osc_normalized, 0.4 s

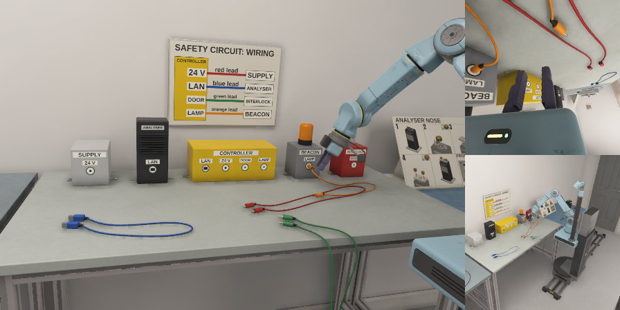R 556 260 913, 13 41 -90, -95 30 0, 26. Base. Camera -461 850 1230, 93 -26 -25, -26 -96 6

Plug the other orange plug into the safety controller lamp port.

[-0.153, 0.031, -0.046, 0.007, 0.008, 0.470, 0.29, 0.000, 0.000, 0.000]
